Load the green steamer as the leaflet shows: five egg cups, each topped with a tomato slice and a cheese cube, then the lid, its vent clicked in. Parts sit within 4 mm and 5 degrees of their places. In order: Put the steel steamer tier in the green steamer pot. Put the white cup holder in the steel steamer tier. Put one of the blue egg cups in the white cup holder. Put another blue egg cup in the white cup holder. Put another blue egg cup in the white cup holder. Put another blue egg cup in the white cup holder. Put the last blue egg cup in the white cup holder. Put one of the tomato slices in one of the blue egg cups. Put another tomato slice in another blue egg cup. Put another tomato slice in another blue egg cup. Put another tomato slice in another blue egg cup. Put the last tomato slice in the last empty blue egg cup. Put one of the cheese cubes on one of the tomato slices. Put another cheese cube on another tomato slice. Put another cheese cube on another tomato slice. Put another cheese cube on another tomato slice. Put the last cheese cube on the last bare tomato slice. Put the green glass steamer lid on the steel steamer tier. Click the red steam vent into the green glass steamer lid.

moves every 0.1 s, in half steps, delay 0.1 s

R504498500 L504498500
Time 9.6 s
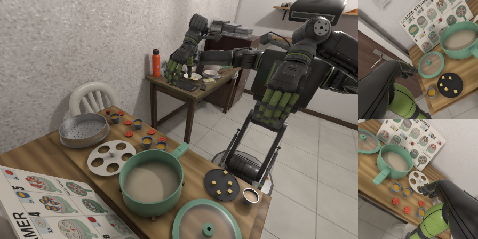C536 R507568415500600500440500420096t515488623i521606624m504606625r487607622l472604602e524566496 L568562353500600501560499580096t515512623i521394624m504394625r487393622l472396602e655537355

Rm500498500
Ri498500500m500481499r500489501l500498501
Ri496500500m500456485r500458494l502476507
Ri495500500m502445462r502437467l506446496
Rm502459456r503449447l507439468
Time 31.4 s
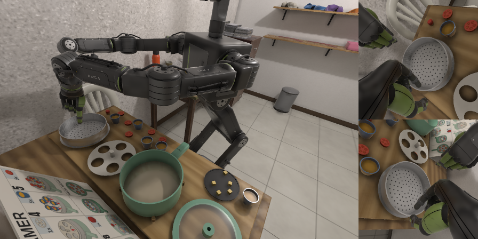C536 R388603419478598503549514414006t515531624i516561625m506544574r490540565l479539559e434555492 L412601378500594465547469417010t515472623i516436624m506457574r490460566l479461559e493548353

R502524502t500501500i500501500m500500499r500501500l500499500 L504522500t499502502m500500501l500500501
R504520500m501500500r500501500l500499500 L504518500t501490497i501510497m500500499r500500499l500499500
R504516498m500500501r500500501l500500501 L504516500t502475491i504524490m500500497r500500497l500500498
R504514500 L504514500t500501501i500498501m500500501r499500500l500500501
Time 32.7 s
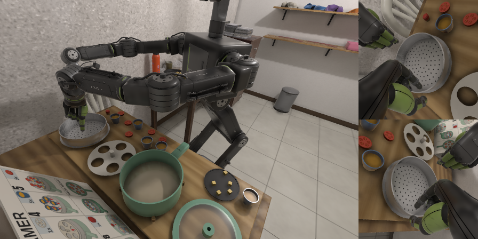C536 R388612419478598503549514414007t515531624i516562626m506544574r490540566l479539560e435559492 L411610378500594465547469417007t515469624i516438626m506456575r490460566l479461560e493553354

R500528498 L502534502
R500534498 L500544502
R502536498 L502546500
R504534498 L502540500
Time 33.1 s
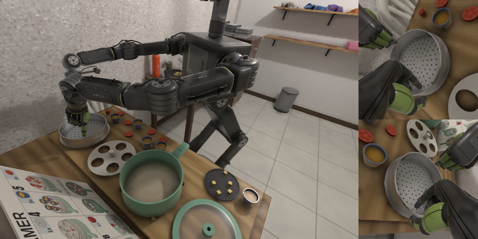C536 R387619419478598503549514414007t515531624i516562626m506544574r490540566l479539560e435562490 L411619379500594465547469417007t515469624i516438626m506456575r490460566l479461560e492557355

R502526500 L504530500e496510510
R504518500 L504522500e494508510
R504508500 L504510500
L504502500
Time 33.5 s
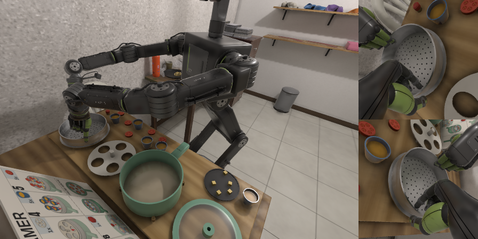C536 R387625419478598503549514414007t515531624i516562626m506544574r490540566l479539560e436565489 L411626379500594465547469417007t515469624i516438626m506456575r490460566l479461560e492560356

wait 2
Rt500505500i500495500 Lt500495500i500506500
hold
Rt500505500i500494500 Lt500495500i501507500
Rt500504500i501494500 Lt500496500i501507500
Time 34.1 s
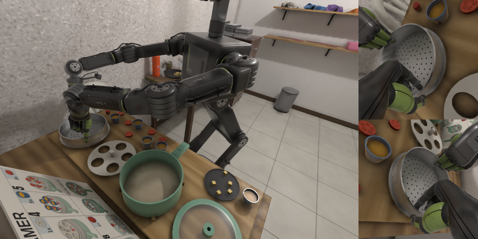C536 R387625419478598503549514414002t515534624i516559626m506544574r490540566l479539560e436566489 L411626379500594465547469417002t515466624i516442626m506456575r490460566l479461560e492561356

Rt500504500i501494500 Lt500496500i501506499
Rt500504500i501496500 Lt500496500i500501499
Rt500505500i500499499 Lt500495500
Rt500502500i500497499 Lt501493497i502511496m500500499
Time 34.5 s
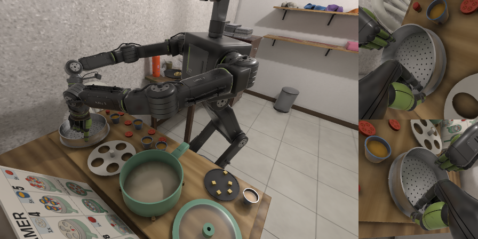C536 R387625419478598503549514414000t515539624i516555627m506544574r490540566l479539560e436566489 L411626379500594465547469417000t515462625i516445626m506456575r490460566l479461560e492561356

Rt501515494i503480492m500500498r500500498l500500498 Lt502478490i505528488m500500497r500500498l500500498
Rt504530484i507467482m500500497r500500497l501500497 Lt505466480i509540476r500500497l501500497
Rt506540475i509458472m500500497r500500497 Lt505463477i509542472m500500497
R502494502i508460473m500500497r500500497l501501497 L504494498t505462477i509540473m500500497r500500497l501499497
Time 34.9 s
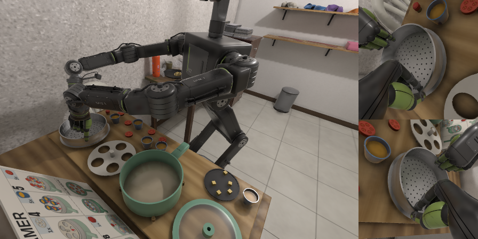C536 R388625418478598503549514414000t516540624i518551626m506544573r490540565l479539558e436566489 L411626379500594465547470417000t516459624i517447626m506456572r490460564l479461558e492561356

R502480502m500500497r500500497 L504480498m500500497r500500497
R504460502m500500497r500500497l501500498 L504460498m500500497l500500498
R504432502t506538476m500500497r500500497l500500498 L504434498t505463477m500500497r500500497l500500498
R504410502e492454502 L506412498
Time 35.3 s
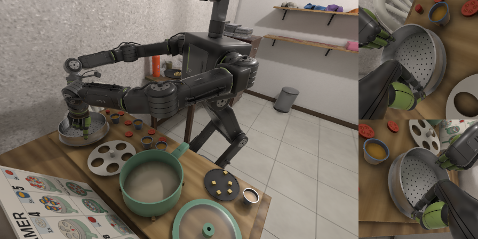C536 R387622419478598503549514414000t515541624i517552626m506544569r490540561l479540555e435564490 L411622379500594466547470417000t516459624i516448626m506456569r490460561l479460555e492559355

R506402502m500500497r500501497l500500498e494448502 L506402498m500500497r500499497l500499498
R510404496 L512406493
R537428478t506538477m500500497l500501498 L539430476m500500497l500499498
R566456457r499501498 L568456453m500499498r499499499e549474432
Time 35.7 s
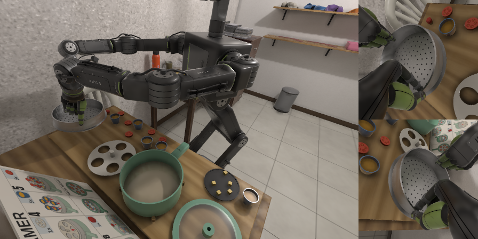C536 R388602419478598503549513414000t515541624i516552626m506544566r490541558l479540553e434554492 L412602378499594465547470417000t516459624i516447626m506456565r491459558l479459553e493549353

R585480442e500492494 L587482438
R591494436m500501499r500501499l500501499e501496484 L593496434
R591498438e501496478 L593500436r500499499
R585504446e501500474 L587504442
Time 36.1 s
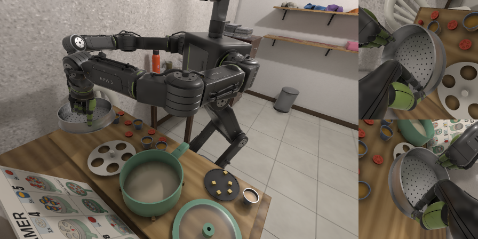C536 R404596407478597503549514414000t515541624i517552626m506544564r490542556l478541551e434552491 L428597367499594465547470417000t516459624i516447626m506455563r490458557l478459551e508545336

R564500459 L566502457
R541500476 L543500474
R519498489 L523500487
hold
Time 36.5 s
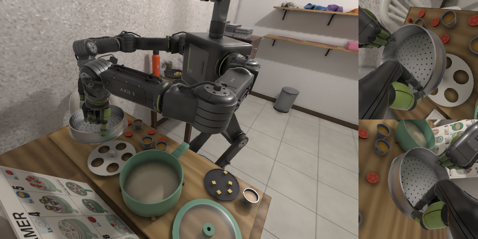C536 R418597397478597503549514414000t515541624i516552626m506545563r490542556l478541551e434552487 L442597357499594466547470417000t516459623i516447626m506455563r490458556l478459551e521546326

hold
hold
R502498504 B500500501
B499500508
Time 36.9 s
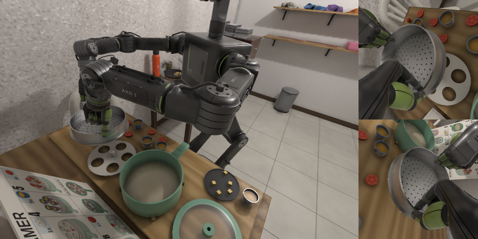C536 R419597396478598503549514414000t515541624i517552626m506545563r490542556l478541551e434552487 L442597356499594466547470417000t516459623i516447626m506455563r490458556l478459551e522546325

B497501521
B496502536
B494503550
B493504559
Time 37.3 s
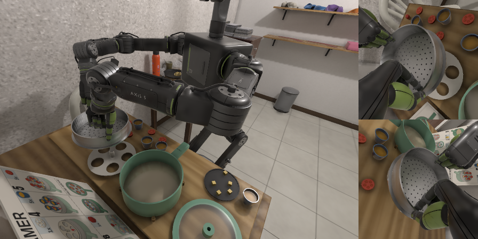C536 R423597389478598502554513417000t515541624i517552626m506545563r490542556l478541551e433552480 L449597351502594465552470420000t516459623i516447626m506455563r490458556l478459551e531546324

Lt504464478r500499499 B492504566
B492503569
B492503570
B492504565
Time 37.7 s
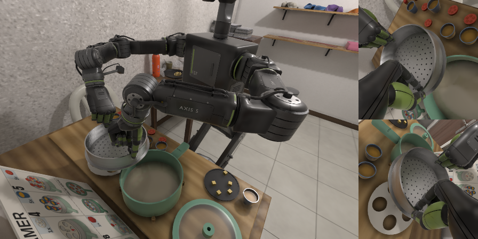C536 R442597366478598497570514429000t515541624i517552626m506545563r490542556l478541551e433552457 L475597333508594467567470432000t516459624i516447626m506455563r490457556l478459551e559546324

B493504558
B494502547
B496502535
B498501520
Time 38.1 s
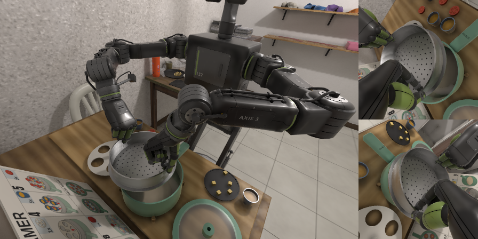C536 R462597349479597494581514443000t515541624i517552626m506545563r490542556l478541551e437552437 L500597322514594469578470445000t516459624i516447626m506455563r490457556l478459551e585546328

hold
hold
hold
hold
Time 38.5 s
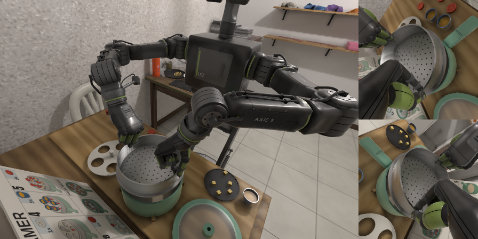C536 R465597346479598493583514446000t515541624i517552626m506545563r490542556l478541551e438552433 L505597321515594469580470448000t516459624i516447626m506455563r490457556l478459551e589546330

hold
R504506502500500500500 L504506502500500500500
R506516502 L506518502
R506524502 L506526500
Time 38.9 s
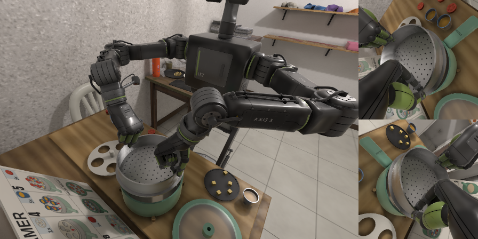C536 R466598346479598493583514446000t515541624i517552626m506545563r490542556l478541551e438552433 L505598321515594469580470448000t516459624i516448626m506455563r490457556l478459551e590546330

R506528500 L506528500
R504522500 L504522502
R502516502 L502516502
R500512504 L500512502
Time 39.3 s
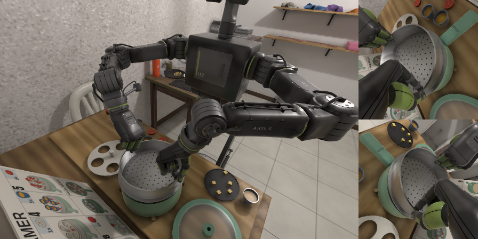C536 R467604345480598493583513446000t515541624i517552626m506545563r490542556l478541551e438555433 L506604321515594470580470448000t516459624i516448626m506455563r490457556l478459551e591549330

R500510504 L500510504
R500504504 L500504504
hold
hold
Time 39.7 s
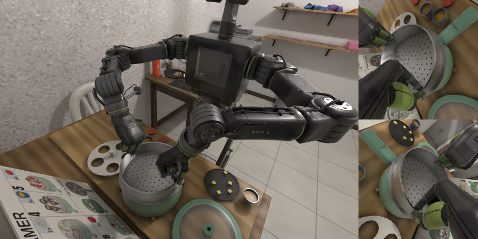C536 R467606346479598493583513446000t515541624i517552626m506545563r490542556l478541551e438557433 L506607321515594469580470448000t516459624i516448626m506455563r490457556l478459551e591551330

hold
hold
R498498504 L500498504
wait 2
L500498502
hold
Rt504530484i507468482r500501500 Lt502471485i507532481
Rt501511496i502488496 Lt500490496i502512495
Rt500499500i500501500r500499500 Lt500501500i500499500
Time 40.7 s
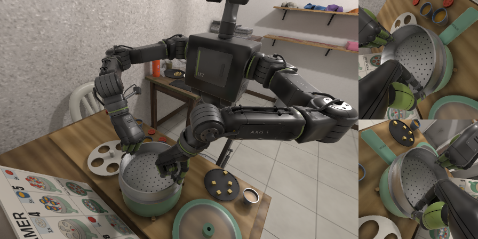C536 R466606346480598493583513446000t515541624i517552626m506545563r490542556l478541551e438557433 L506607321515594470580470448000t516459624i517448625m506455563r490457556l478459551e590551330

Rt500497500i500503500r500499500 Lt500503500i499496500
Rt500495500i499504500 Lt500504500i499495500
Rt500491500i499510499m500500502r500500503l500500503 Lt500508500i499491499m500502503r500502504l500500503
R500498502t500494500i499510498m500499507r500499504l500499503 Lt500506500m500501503l500501503
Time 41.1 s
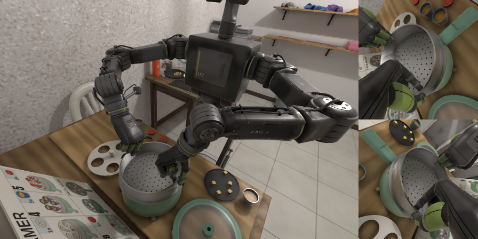C536 R466606346479598493583514446000t515537624i516556626m506545563r491542556l478541551e438557433 L506607321515594469580470448000t515463624i516443625m506455563r490457556l478459551e590551330

Ri499506499m500499505r500499508l501498506 Lt500503500i500496500m500501507r500502507l501502506
Ri500501500m500497505l500499503 Li500499501m500500506
Rm500499504l500500503 Lm500500504r500500504l500500503
Ri500498501r499500502l500500502 Lm500500502r500500502l500500502
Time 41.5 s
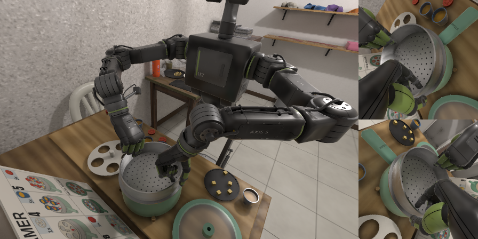C536 R466606346479598493583514446006t515532624i515563625m506542570r491540564l478540556e438557433 L506607321515594469580470448006t515468624i516437626m506457570r490460563l479461557e590551330

Rm500500502 Li500501500m500500502r500500502l500500502
Rm500501502 Lm500500502
R500496502r500500501l500500501 L500496502m500500502r500500501
R500484504 L500482502m500500502r500500501
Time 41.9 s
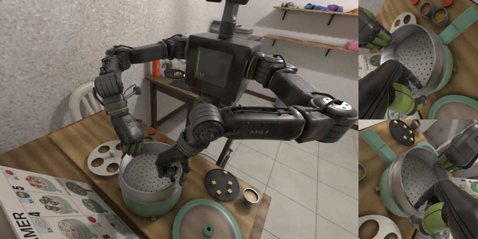C536 R466606346479598493583514446006t515532624i515562626m506543573r490540566l478540558e438557433 L506607321515594469580470448006t516468624i516438626m506457573r490459565l479461559e590551330

R500468504500502500500t500499501i500501500 L504466504t499502501i499498500
R489452512500510498500m500500501l501499501 L520446505502494502500
R475446519500518496500t500498500i500502499 L542432502506488504500t500506500i500494499
R463462526500526494500e480478531 L568440503512482507500i500495500e570480505
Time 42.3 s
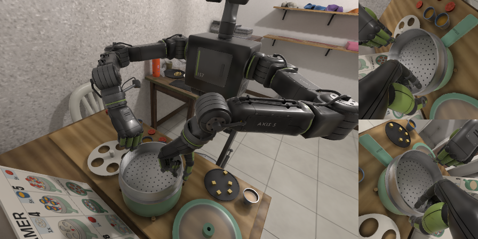C536 R464599347480598494580513442007t515531625i516562626m506543574r490540566l479539559e437554434 L508598321515594471582472450008t515470625i515437626m507457574r490459566l479461559e592548330

R456486532502530494500t500498500i499503500 L588456502516476509500i500496500e595488513
R452496532500532494500 L596464503515474511500t500507500i500493500
R454498532500534492500t500497500i499503500 L596466503515474513500i500495500
R454502532500534492500t500498500i500502500 L596466503515474513500t500509500i500491500
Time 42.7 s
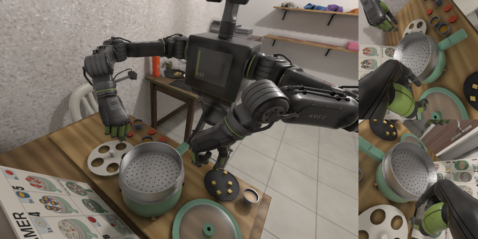C536 R455596354484599499565510425010t515529625i515565625m506543575r490540566l479539560e432551443 L527588321512598483591483463019t515477624i515429625m507457574r490459566l479461559e613545332

R456504530500534492500t500498500i500503500 L596466503515474513500t500505500i500495500
R461510526498532492500i500502500 L594466503513474513500t500509500i500491500
R467516522498532494500t500498500 L588468502513478511500t500505500i500496500
R473524519498534494500i500501500 L564476503510484508500t500506500i500494500
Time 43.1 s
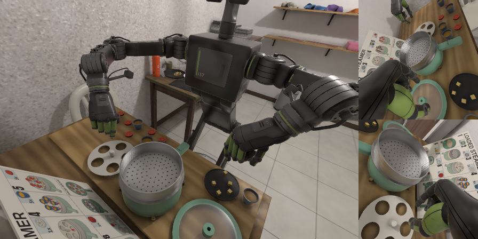C536 R446598360490599502544506410014t515527624i515567625m506543575r490540566l479539560e429552453 L548581322503600496598496481032t515485624i515420625m506457574r490460566l479461559e636547342

R479532515498534492500 L540486502506490506500t500504500
R486542509496532492500e497514520 L518492501
R494548506496532494500e497510518
R496548504496532494500
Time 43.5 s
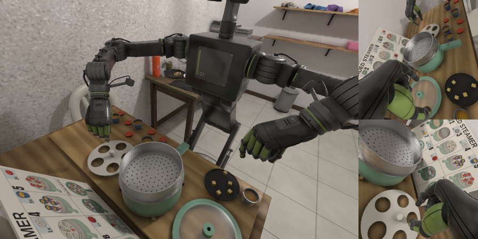C536 R442606362496600502520503402015t514525624i515568625m506543575r490540566l479539560e427555459 L556578322499600500599501487039t515490624i515416625m506457574r490460566l479461559e645547349

R500548504496528494500
R500532502496522498500 L502496504500498500500
R500522504498514498500
R500510502 L500498502
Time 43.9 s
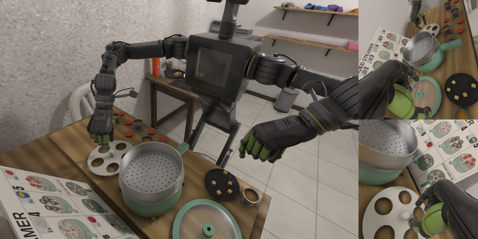C536 R442616362500600500500500400015t515525624i515568625m506543575r490540566l479539560e427559461 L556579322500600500599500488039t515490624i515416625m506457574r490460566l479461559e645547349

R500502502500502500500
hold
hold
R500510504
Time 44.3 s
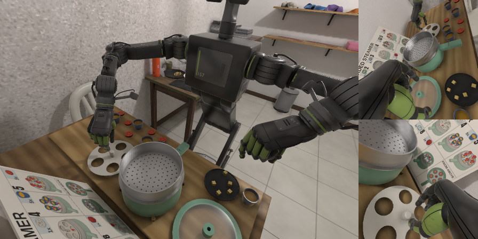C536 R442616362500600500499500400015t515525624i515568625m506543575r490540566l479539560e427559461 L556579322500600500599500488039t515490624i515416625m506457574r490460566l479461559e645547349

R500524504
R498534504
R498536502
R500532502
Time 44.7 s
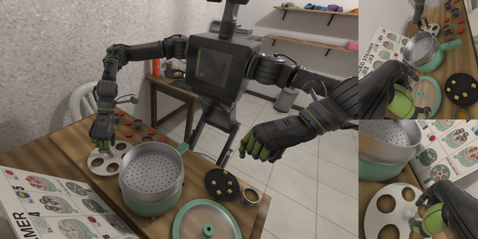C536 R442622362500600500499500400015t514525624i515568625m506543575r490540566l479539560e428562461 L556579322500600500599500488039t515490624i515416625m506457574r490460566l479461559e645547349

R500522502
R500510502
hold
R502498502
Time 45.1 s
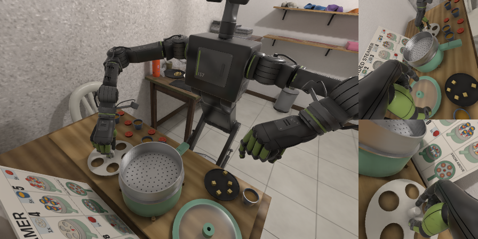C536 R442627362500600500499500400015t515525624i515568625m506543575r490540566l479539560e428564461 L556579322500600500599500488039t515490624i515416625m506457574r490460566l479461559e645547349

Rt501506500i500496500
hold
Rt500505500i500496500
Rt500504500i500495500
Rt500504500
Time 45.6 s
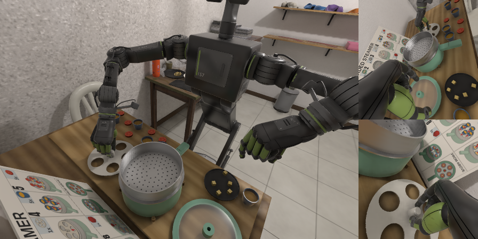C536 R442627362500600500499500400008t515531624i515564625m506543575r490540566l479539560e428564461 L556579322500600500599500488039t515490624i515416625m506457574r490460566l479461559e645547349

Rt500504500i500495500
Rt500502499i500497499
Rt500507498i501493498m500500498r500500498l500500499
Rt501511496i502488496m500500497r500500497l501500497
Rt501513496i502488496m500500497
Rt501513496i502487496m500500497r500500497l501501497
Rm500500497r500500497l501500497
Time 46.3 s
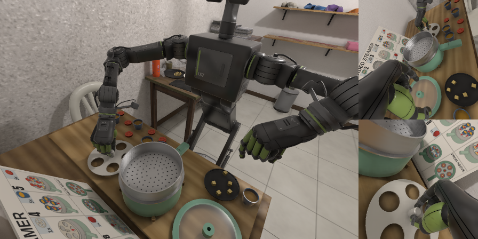C536 R442627362500600500499500400004t515533624i516561625m507544572r490540564l479539557e428564461 L556579322500600500599500488039t515490624i515416625m506457574r490460566l479461559e645547349

Rm500500497
Rm500500497r500500497l500500498
hold
R500496504m500500497r500501497l500501498
R500484504
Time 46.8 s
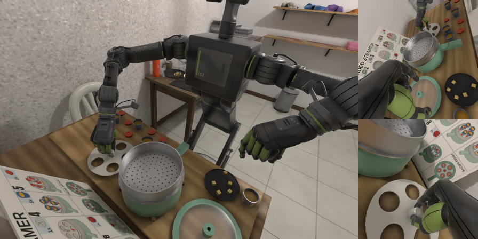C536 R442627362500600500499500400004t515533624i515560625m507544568r490540560l479539554e428564461 L556579322500600500599500488039t515490624i515416625m506457574r490460566l479461559e645547349

R500464502m500500497r500501498l500501498
R500436502
R500414502m500501498r500501498l500501499e494460502
R500400502e494452502
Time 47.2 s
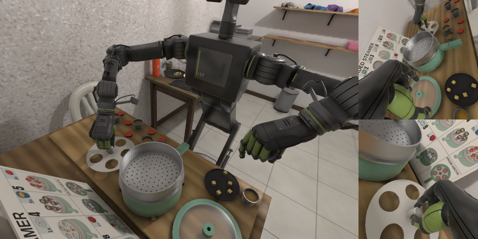C536 R442619362500600500499500400004t515533624i515561625m507544565r490541558l479541552e428561462 L556579322500600500599500488039t515490624i515416625m506457574r490460566l479461559e645547349

R504396500e496454498
R518402493500496500500m500500499r499501499l500501500
R535414480500492500500
R558442465500488500500
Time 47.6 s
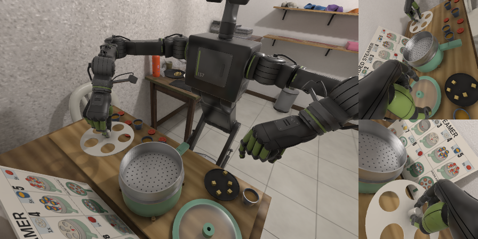C536 R443598361500600500500500400005t515533624i515561625m507545563r490542556l478541551e427552461 L556579322500600500599500488039t515490624i515416625m506457574r490460566l479461559e645547349

R574472452500486500500
R585492446500484500500e523494429
R585500448500484500500e530494425
R585502448498482500500e534498426
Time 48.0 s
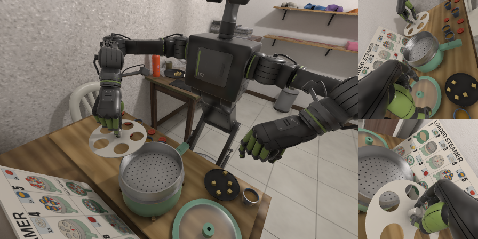C536 R458590351500600500510500401004t515533624i515561625m507545563r490542556l478542551e430548448 L556579322500600500599500488039t515490624i515416625m506457574r490460566l479461559e644547349

R585504448498482500500
R583504450498484500500
R576504454500486500500
R556502465500488500500
